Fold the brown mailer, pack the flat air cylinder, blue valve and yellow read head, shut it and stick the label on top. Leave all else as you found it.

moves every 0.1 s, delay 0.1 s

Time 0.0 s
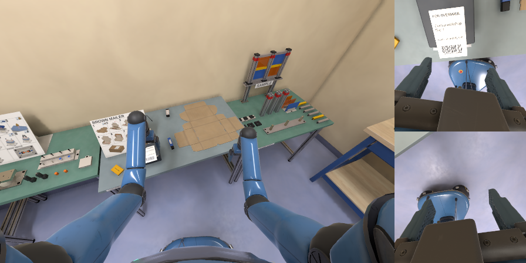C549 R562699363500600500600500506094e557652284 L434678367500600500600500506094e442644292

hold
B501499500
B503497502
B506493504
B510490505
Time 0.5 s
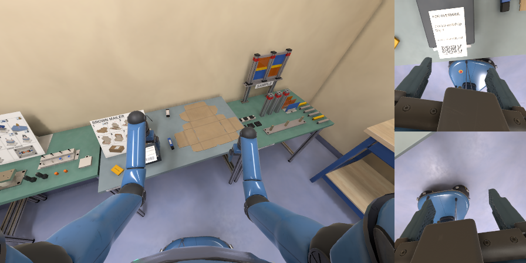C549 R562699363500600500600500506094e557652284 L434678368500600500600500506094e442644292

B513487506
B516484508
B518480510
B521478512
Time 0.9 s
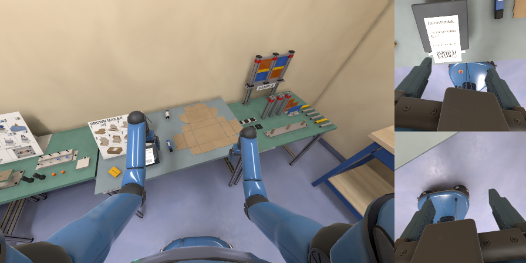C549 R562699363500600500600500506094e556652283 L434678367500600500600500506094e441644291

B524476513
B526474514
B528471515
B530469516
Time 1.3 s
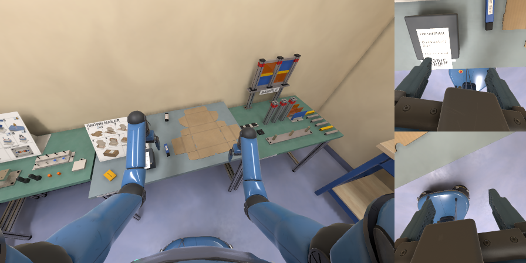C549 R562699363500600500600500506094e556652283 L434678367500600500600500506094e441644291

B531468517
B532467518
B534466518
B535465518
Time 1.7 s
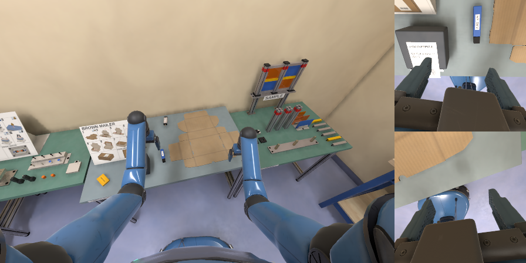C549 R562699363500600500600500506094e556652282 L434678367500600500600500506094e440644290

B535465518
B534465519
R500500500 L500500500 B534465519
B534465518
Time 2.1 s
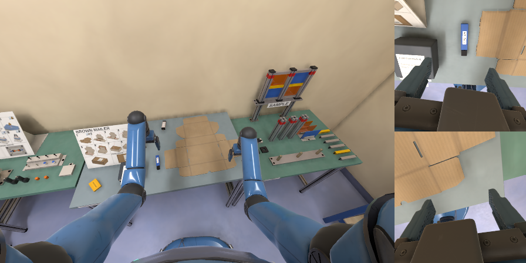C549 R562699363500600500600500506094e556652281 L434678367500600500600500506094e440644290

B534466518
B532467517
B530469516
B529471516
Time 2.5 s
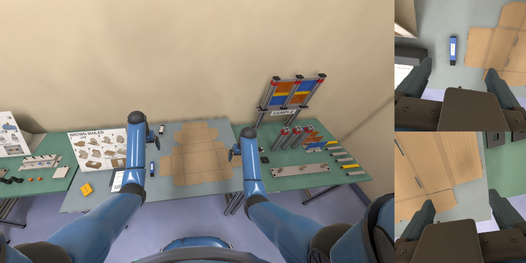C549 R562699363500600500600500506094e556652282 L434678367500600500600500506094e440644290

B527472515
B525474513
B522477512
B520480511
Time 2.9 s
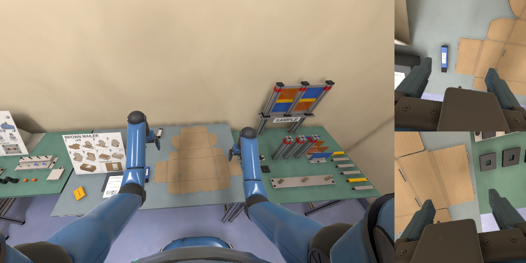C549 R562699363500600500600500506094e556652282 L434678367500600500600500506094e441644290

B517482509
B514485508
B511488506
B508491504
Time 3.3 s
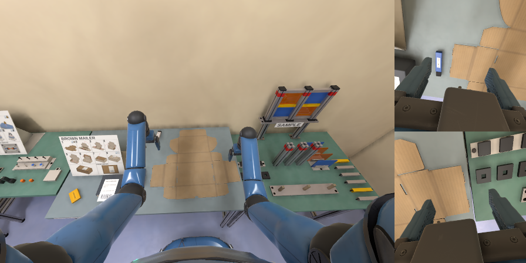C549 R562699363500600500600500506094e556652283 L434678367500600500600500506094e441644291

B505495503
hold
hold
hold
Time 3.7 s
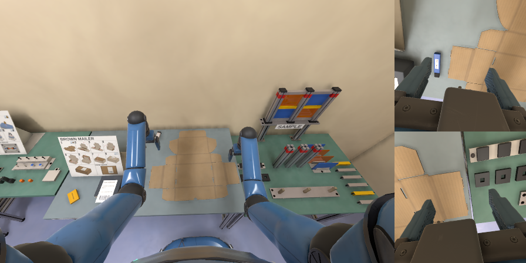C549 R562699363500600500600500506094e557652284 L434678367500600500600500506094e441644291

R488506510500500497460 L505520503500500502460
R478514522500500495460 L511541508500500505460
R474516527501500494460 L512548510500500507460
R473515527501500494460 L511547511500500506500
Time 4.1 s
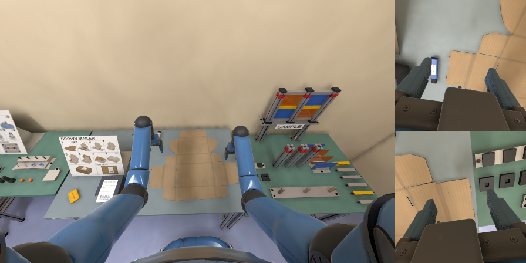C549 R555703370505600500600495506080e555650289 L437690370495600499600505506094e444644292

R473515525501499494460 L512547510500500506460
R475513522501499495460 L511543509500500506460
R485507513501500497460 L506526505501500503460
R495502504501500499470 L503507501501500501460
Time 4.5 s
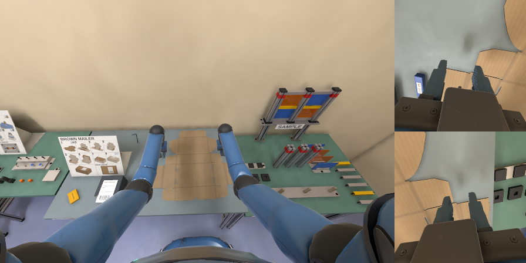C549 R544709379514599501599486506023e548643299 L441709373486599498599514506038e448642294

L501500499501500500469
hold
hold
hold
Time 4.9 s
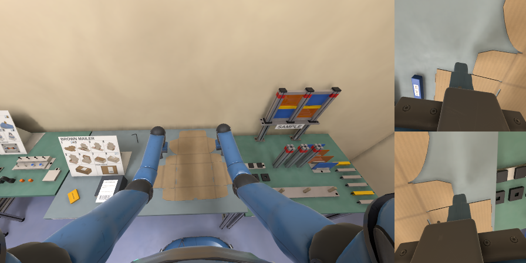C549 R544710380514599501599486506000e547642301 L442710374486599499599514506000e448642295

L499500501
hold
R500499500
hold
hold
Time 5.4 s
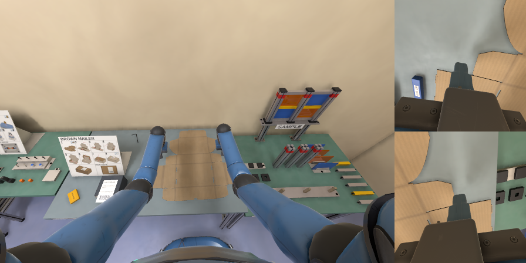C549 R544710380514599501599486506000e547642300 L441710374486599499599514506000e448642295

hold
R505511498 L504511500
R509522496500501500500 L508522499
R504526496 L510526498
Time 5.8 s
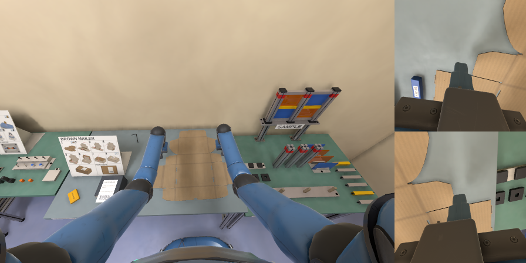C549 R545712380514599501599486506000e547642301 L442712374486599499599514506000e448641295

R497524499500500500500 L510523499
R493515500 L509514499
R493504499 L507504500
R494499499 L505499500
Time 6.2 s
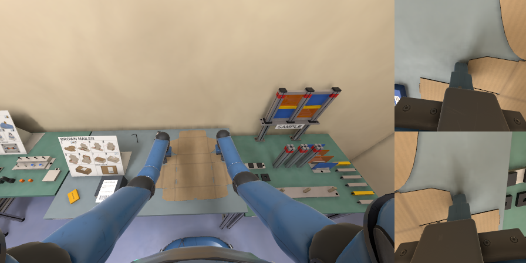C549 R545721379514599501599486506000e547640302 L446721373486599499599514506000e450640297

R496496500 L504497500
R495489500 L505489501
R493483499 L507482501
R489478498 L511478500
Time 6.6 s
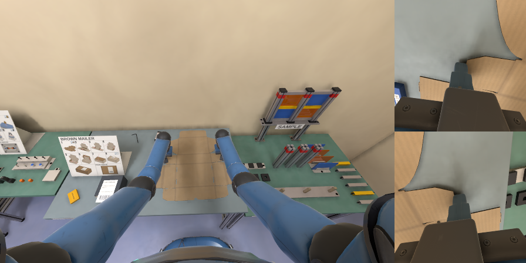C549 R544719379515599501599485506000e547641301 L447719373485599499599515506000e451640296

R484477498 L516477499
R480479498 L520479500
R477483499 L523483501
R475489498 L526489501
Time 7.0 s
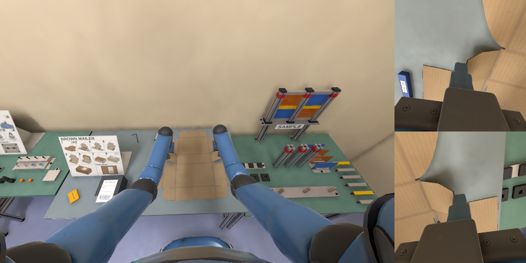C549 R539709379515599501599485505000e545642301 L452709374485599500599515506000e453641296

R473495498 L527495501
R471503497501499504500 L529503500502501496500
R471511496503499507500 L529511499503501493500
R474514497503500508500 L526514499504501493500
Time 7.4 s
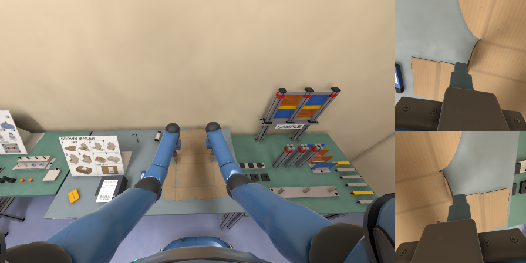C549 R528705378513599502599487506000e541642300 L463705375487599501599513506000e457641296

R477516496503500507500 L523515499504501494500
R482519496503499506500 L518519498504500494500
R486521497503500506500 L514521498504500495500
R490520498502500504500 L510521498502500497500
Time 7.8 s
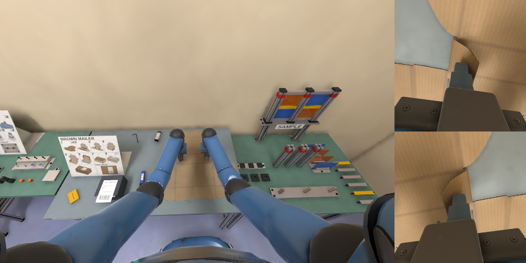C549 R518712376503600507600497506000e539644296 L473712374497600507600503506000e458643292

R494513499 L506513500
R497488500 L503487501
R500463498 L501463499
R504461486 L498461486
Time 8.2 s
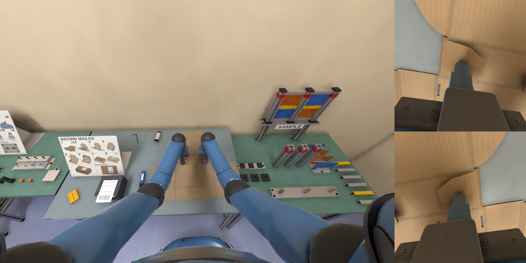C549 R515715375499600508600500506000e539644295 L476715373499600508600500506000e459643291

R508472473 L495472472
R511485461 L492486460
R515495454500500499500 L489496452
R522505455499500497500 L482504452499500502500
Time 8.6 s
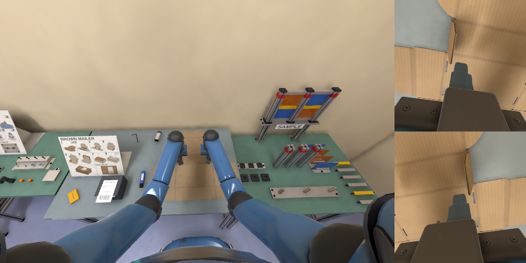C549 R518703365499600509600501506000e543651284 L474703363500600509600500506000e456650280

R529511459497500496500 L475510456497500504500
R533513462497501496500 L472514459496500504500
R534514464497501495500 L471515460496500504500
R534515463497500495500 L470515460497499505500
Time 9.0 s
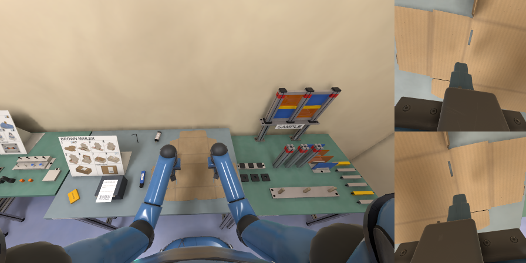C549 R530707347504600507600496506000e549658267 L465707343496600506600504505000e452657262

R533515463497500495500 L470514460497499505500
R533514463497500495500 L470514460496500505500
R531513466497500495500 L473513463497500505500
R519508479 L484508477498500503500
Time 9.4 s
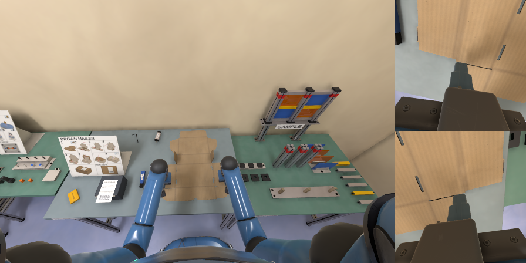C549 R545713331511599503599489506000e554660251 L451713325489599501599511506000e448660246

L495503493
hold
R500500502 L500500502
hold
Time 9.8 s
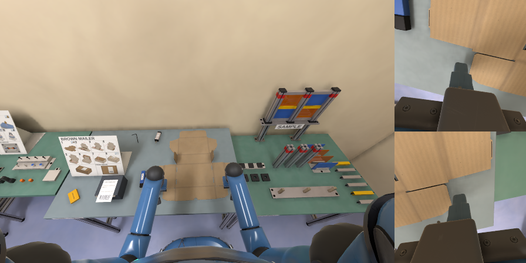C549 R550715325513599501599487506000e555660246 L447715320486599499599514505000e447660241

hold
L500499498
L500499498
hold
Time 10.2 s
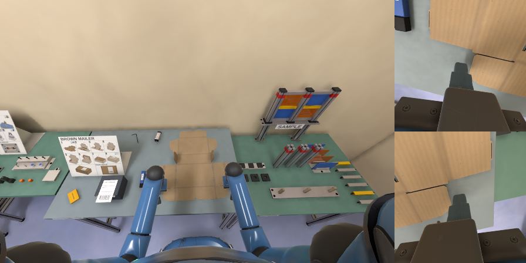C549 R550715325514599501599486506000e555660246 L447715319486599499599514505000e447660240

hold
R499506500 L502506500
R497513499 L504512500
R497515498 L504514500
